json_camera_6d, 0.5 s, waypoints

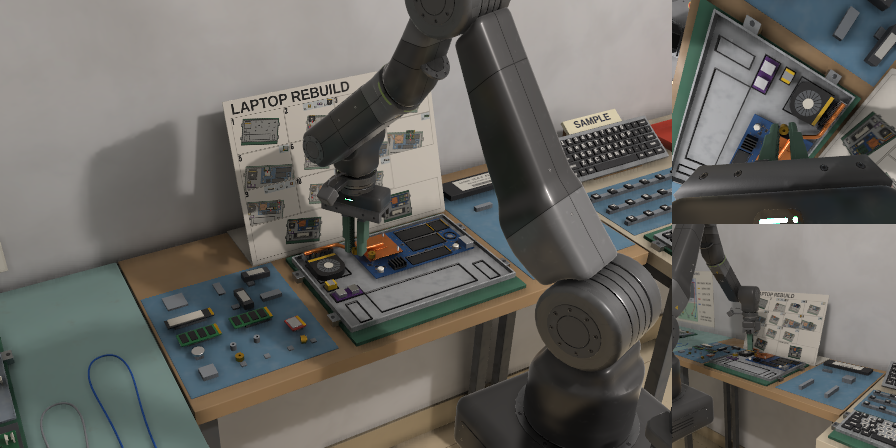R 35 39 1415, 1 85 52, -88 -24 41, 13. Base. Camera 835, -1 -85 -52
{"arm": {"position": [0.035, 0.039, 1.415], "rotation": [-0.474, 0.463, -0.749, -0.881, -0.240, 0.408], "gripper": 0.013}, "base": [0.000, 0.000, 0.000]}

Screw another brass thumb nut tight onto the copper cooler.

{"arm": {"position": [0.085, 0.000, 1.488], "rotation": [0.351, 0.490, -0.798, -0.936, 0.188, -0.297], "gripper": 0.000}, "base": [0.000, 0.000, 0.000]}
